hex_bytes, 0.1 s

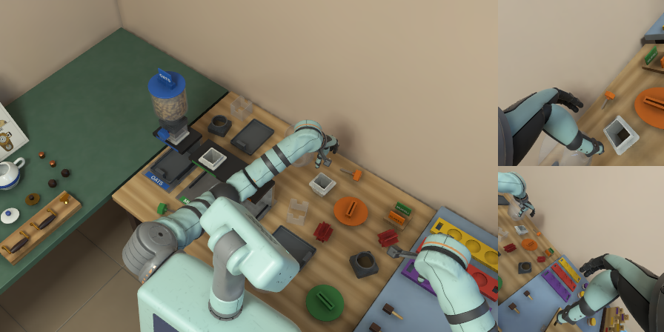R 361 988 488, -1 100 -1, 58 1 81, 74, tips 13 -4 104, 18 83 105, 3 82 105. L 227 1299 995, 0 100 0, -67 -1 -74, 66, tips 13 0 105, 18 -78 106, 3 -79 105. Base. Camera 1478, -1 80 60, 100 1 0

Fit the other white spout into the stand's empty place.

8037F18638008008001548008008008008008008008008008018018568008008002F9800800800800800800800800800800800800
